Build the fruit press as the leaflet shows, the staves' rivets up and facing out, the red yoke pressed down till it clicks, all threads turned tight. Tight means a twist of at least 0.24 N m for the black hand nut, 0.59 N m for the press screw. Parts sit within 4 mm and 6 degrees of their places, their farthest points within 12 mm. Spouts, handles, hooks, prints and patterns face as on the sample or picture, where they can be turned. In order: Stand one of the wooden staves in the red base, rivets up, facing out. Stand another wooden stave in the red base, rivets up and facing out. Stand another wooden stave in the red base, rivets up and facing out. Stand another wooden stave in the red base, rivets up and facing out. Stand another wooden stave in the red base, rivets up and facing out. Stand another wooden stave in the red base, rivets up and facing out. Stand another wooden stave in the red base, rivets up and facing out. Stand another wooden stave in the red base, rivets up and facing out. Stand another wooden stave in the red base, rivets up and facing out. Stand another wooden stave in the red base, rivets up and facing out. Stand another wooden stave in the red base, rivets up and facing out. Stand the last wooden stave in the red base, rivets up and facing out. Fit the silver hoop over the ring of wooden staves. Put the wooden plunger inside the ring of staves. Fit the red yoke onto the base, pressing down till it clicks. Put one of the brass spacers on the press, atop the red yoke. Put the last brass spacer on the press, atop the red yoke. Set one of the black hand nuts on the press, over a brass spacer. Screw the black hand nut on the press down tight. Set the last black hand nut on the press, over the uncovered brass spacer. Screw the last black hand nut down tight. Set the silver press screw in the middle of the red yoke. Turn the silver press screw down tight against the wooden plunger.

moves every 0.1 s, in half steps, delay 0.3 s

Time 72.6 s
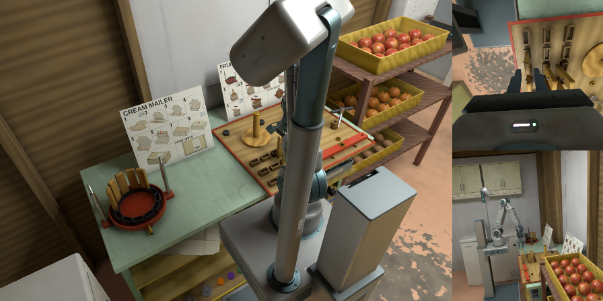C542 R552717476500600500450500586026e540582435

R500508500
hold
hold
R502500501500500500474
hold
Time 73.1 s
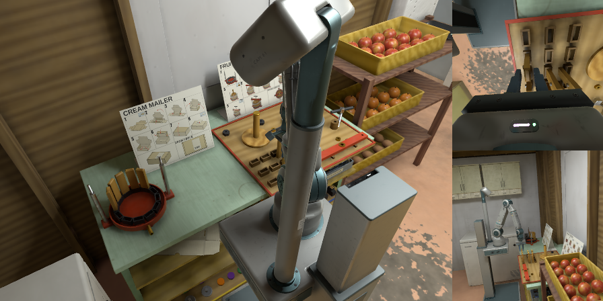C542 R552723476501600500450500587026e540584440

R500500500
hold
hold
hold
R500492500
R500480500
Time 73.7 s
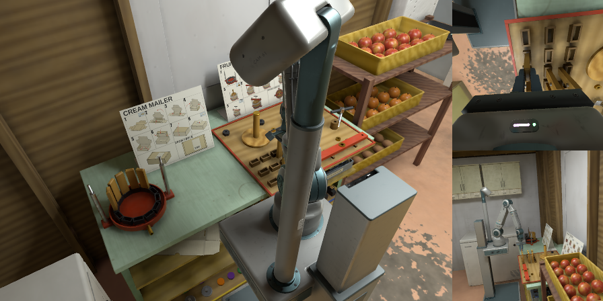C542 R552723476501600500450500587011e540584440

R494456498500498500500
R486436497500494500500
R462426493500486500500
R437426492500476500500
R408438488498464499500
R389448485498456499500
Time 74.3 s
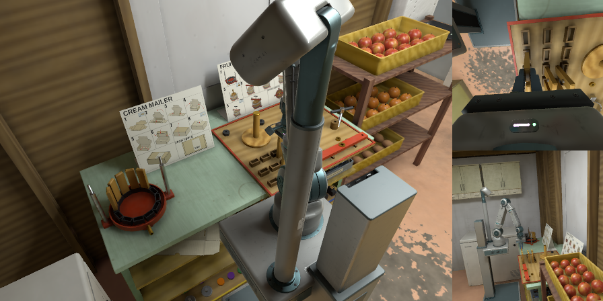C542 R550713476501600501447500585011e540579427

R381456484499452502500
R379456485499452502500
R379458485499452502500
R377458485500452500500
R377458485499452502500
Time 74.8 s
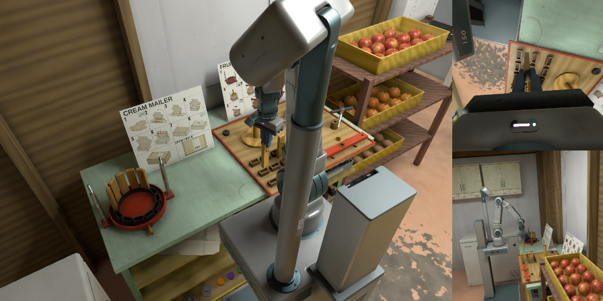C542 R527699473501600501424500565011e540576414

R377456485499452502500
R377456485499450502500
R377458485500450500500
R379458485500452500500
R379458485499452502500
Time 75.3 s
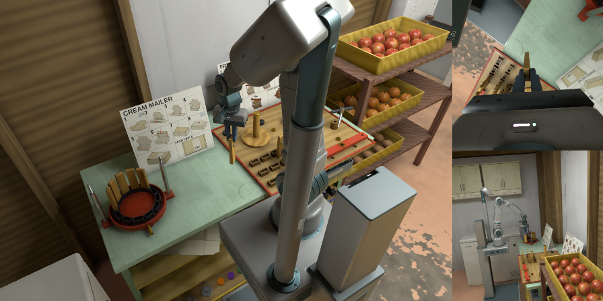C542 R492687469501600501403500522011e534576411

R379456485499452502500
R377456485499452502500
R377458485500452500500
R377462485502452501500
R380476486501454503500
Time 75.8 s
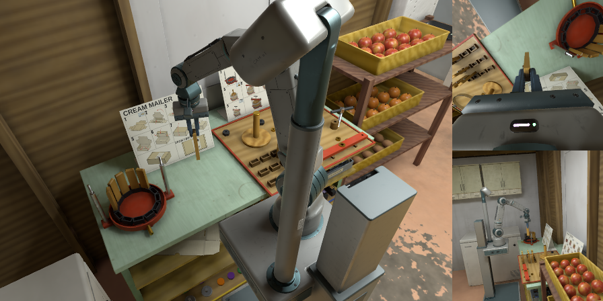C542 R460675464500600500402500478011e522579416

R389498487499458502500
R407536490500464500500
R424570491500470500500
R447600493501478503500
R465616496501486503500
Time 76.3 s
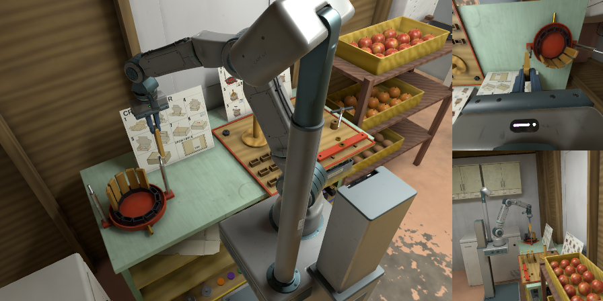C542 R429670460500600500419500441011e504588424

R482624497499492502500
R492624499
R498608499
R502586501
R502552501
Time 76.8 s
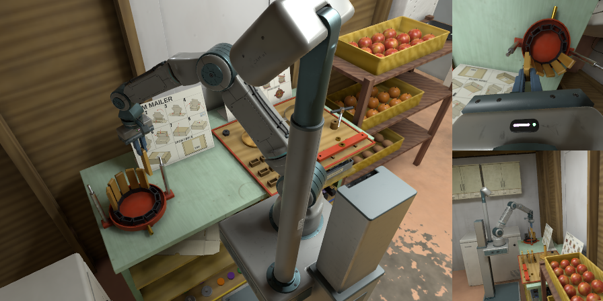C542 R418698459499600500429500429011e490599431

R502526501
hold
hold
hold
hold
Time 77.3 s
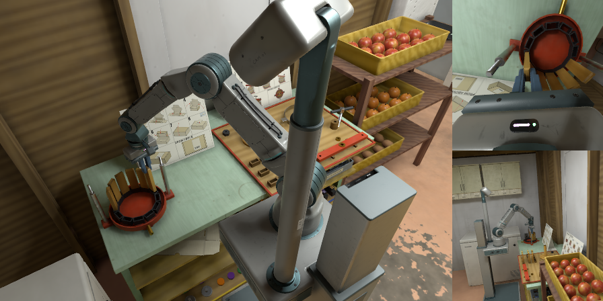C542 R418714459499600500429500430011e486604433

R500500500
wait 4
R500504500
R500508500
R500510500
R502508501
R500508500
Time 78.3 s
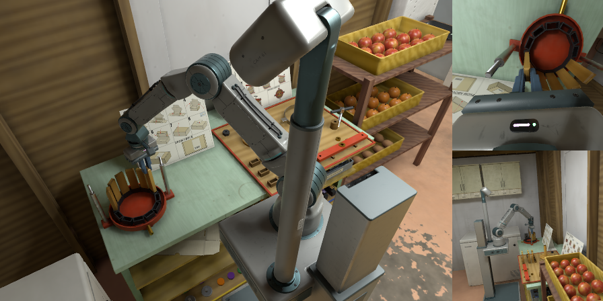C542 R418715459499600500429500430011e486604433

R500510500
R500510500
R500510500
R500510500
R500510500
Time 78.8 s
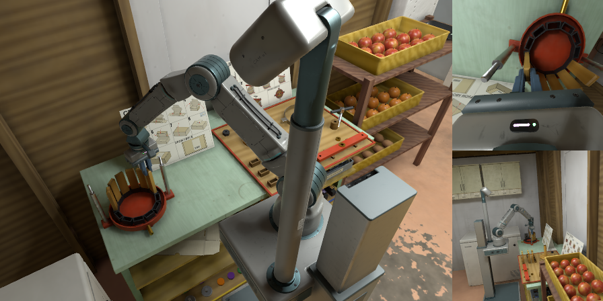C542 R418717459499600500429500430011e485605433

R500510500
R502508501
R500506500
R500504500
R500502500500500500515
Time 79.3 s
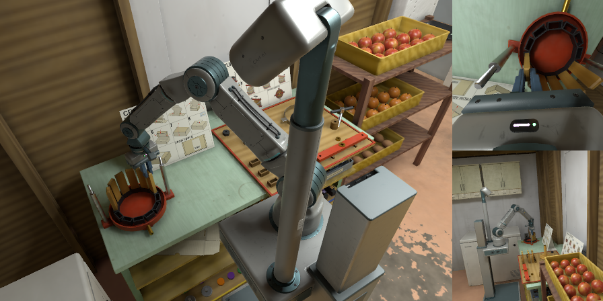C542 R418720459499600500429500430011e484607434

hold
hold
hold
hold
hold
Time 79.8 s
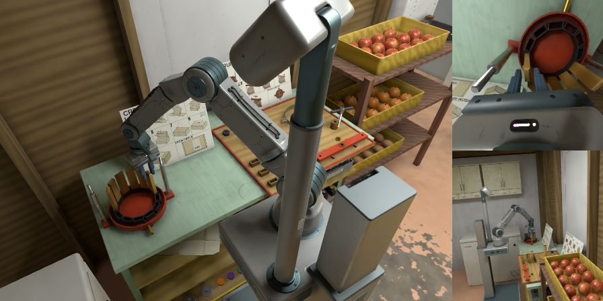C542 R418721459499600500429500430026e484607434

hold
hold
hold
R500492500
R502480501
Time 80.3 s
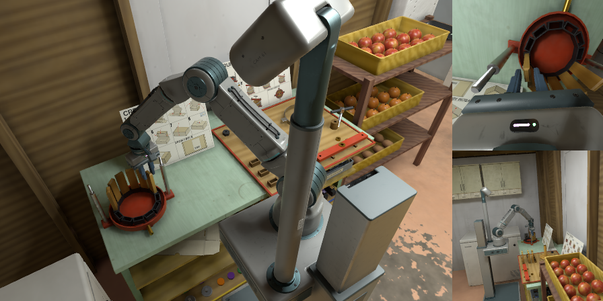C542 R418721459499600500429500430026e484607434

R509458506500502500500
R519438516500508500500
R540434534500516500500
R561444551500526500500
R581468565500534500500
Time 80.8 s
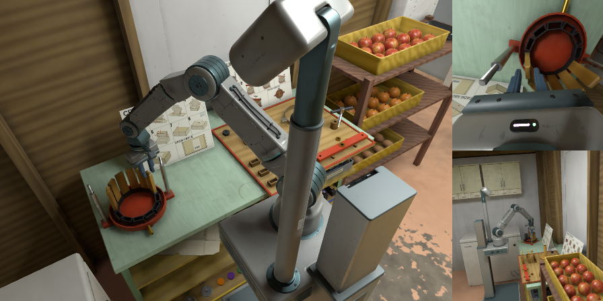C542 R419715460499600500428500430026e487603433

R595490573500540500500
R605504575499542497500
R609508572499544497500
R611510567500544500500
R614510564500544500500
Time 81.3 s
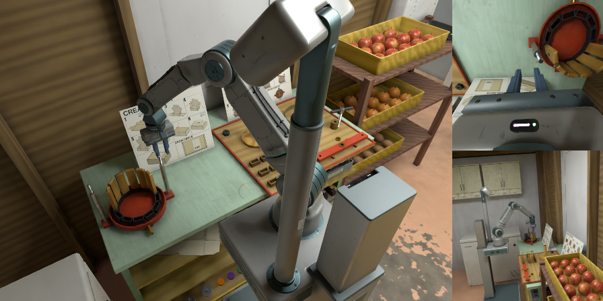C542 R435705473499600501414499449026e498596434

R617510558500544500500
R617510556500544500500
R620512551501544498500
R622512545501546498500
R623510541500546500500
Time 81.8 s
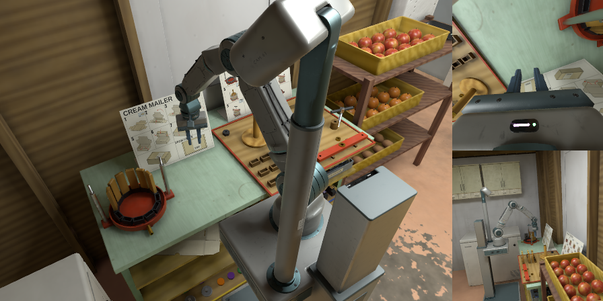C542 R465708490500600500401500487026e509592439

R626510536500544500500e548494520
R627510532500544500500
R627510528500544500500
R627510521501544498500
R630510516499544497500
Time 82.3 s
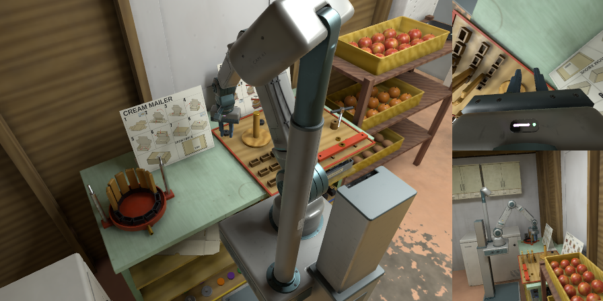C542 R500711503500600500405500531026e523589444

R628510513500542500500
R625510510500540500500
R610508506500536500500
R585506502500528500500
R555504498501518498500
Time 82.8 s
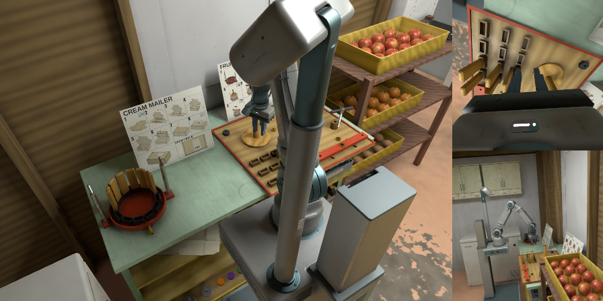C542 R534714508500600500424500565026e533589448

R529502499501510498500
hold
hold
hold
R500500500
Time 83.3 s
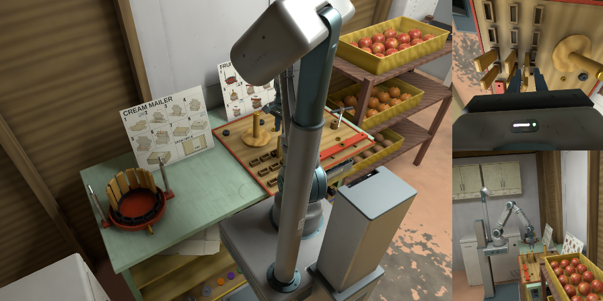C542 R550715508500600501437500578026e538590450

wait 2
R500506500
R500516500
R500530500497500501500
R502540501
R502534501
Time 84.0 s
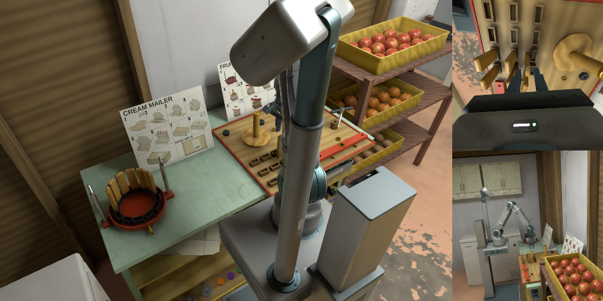C542 R550716508501600501437500578026e538591451

R500520500
R498508499
hold
hold
R500498500500500500474
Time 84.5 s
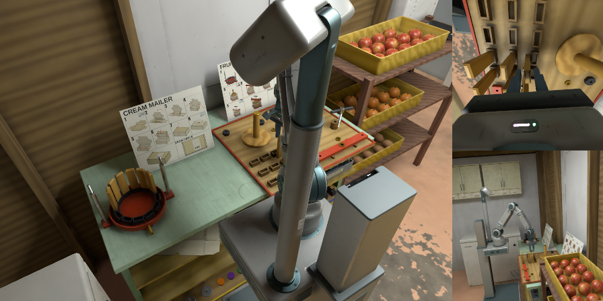C542 R550723508500600499438501578026e538594456

hold
hold
hold
R500500500
hold
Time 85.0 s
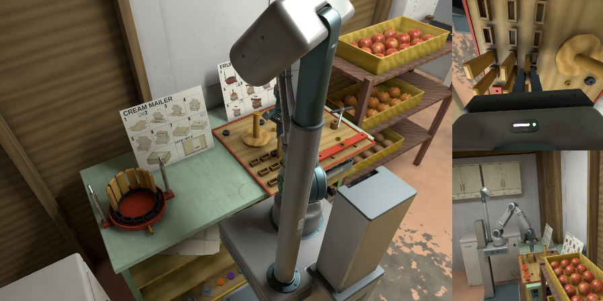C542 R550723508500600499438501578011e538594456

hold
R500492500
R500480500
R496454494
R488432487500496500500
R470424468500490500500
R450432447500484500500
R425450429500476500500
R409462416500472500500
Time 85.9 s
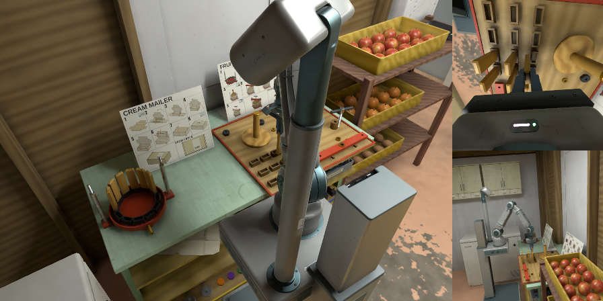C542 R549712506500600500436500577011e537587445

R401470414498470499500
R398472417497470501500
R393472422497468501500
R393470424499468502500
R389470429499468502500
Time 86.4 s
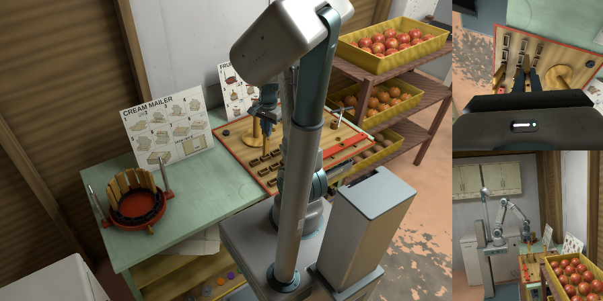C542 R527701487501600500420501560011e535578424

R386470434500468500500
R383470442500468500500
R380470445499468502500
R378470449497468501500
R377470452497468501500
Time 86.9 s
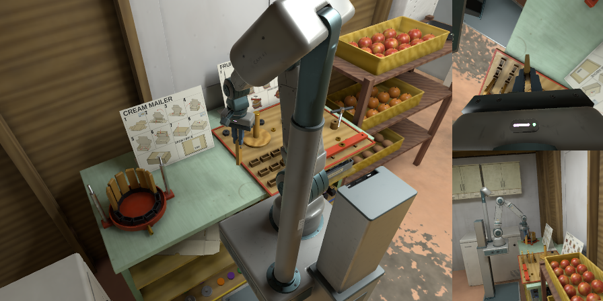C542 R498693468501600500406501535011e534576412

R372472459499470502500
R371470463499470502500
R370470469500468500500
R371474473500468500500
R373484479499470502500
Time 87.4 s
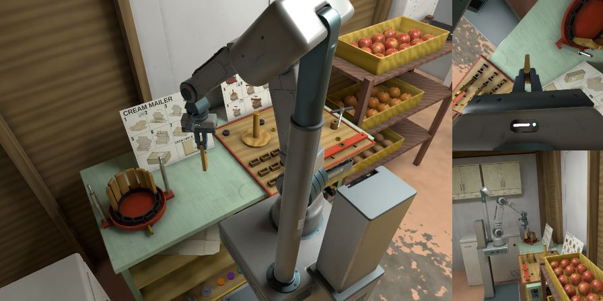C542 R466685456500600499400500508011e524578414

R379500483499472502500
R399534489499478502500
R421570492500482500500
R452602496
R477618499501494503500
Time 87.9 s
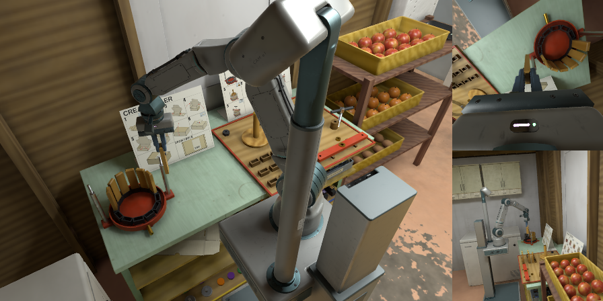C542 R436681450501600499401500483011e509584420

R496612500
R502590501
R502558501
R502530501
R502510501
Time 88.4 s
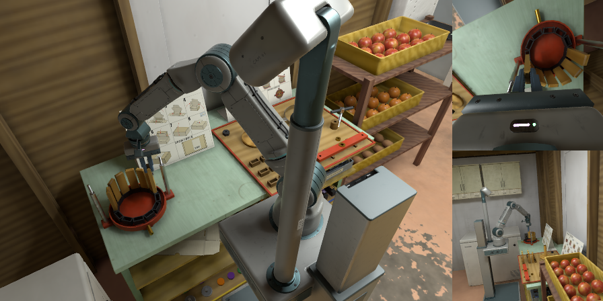C542 R424708449500600499404500474011e491597427

hold
hold
hold
hold
hold
hold
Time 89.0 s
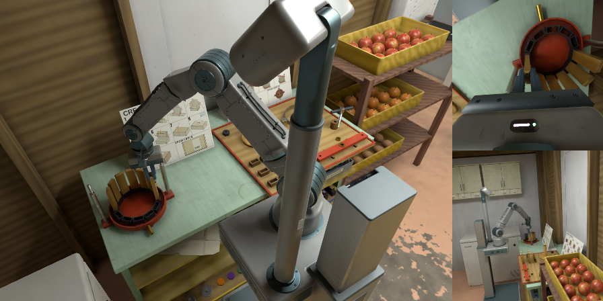C542 R424714449500600499403500474011e489599428

hold
R500500500
R500504500
R500508500
R500510500
R500508500
R502508501
R502510501
R500510500
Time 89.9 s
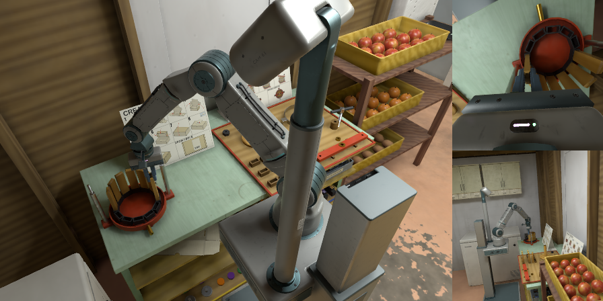C542 R424716449500600499403500474011e488600428

R500510500
R500508500
R500510500
R500510500
R500510500
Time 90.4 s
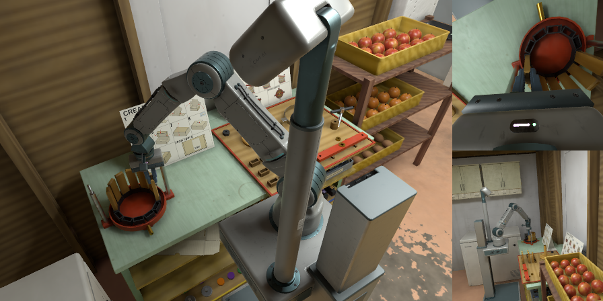C542 R424718449500600499403500474011e487601429

R500506500
hold
R500500500500500500515
hold
hold
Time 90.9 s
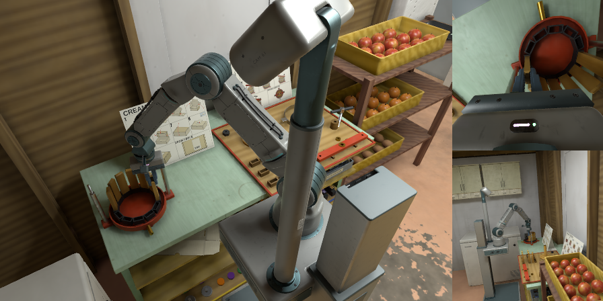C542 R424721449500600499403500474011e486602429

hold
hold
hold
hold
hold
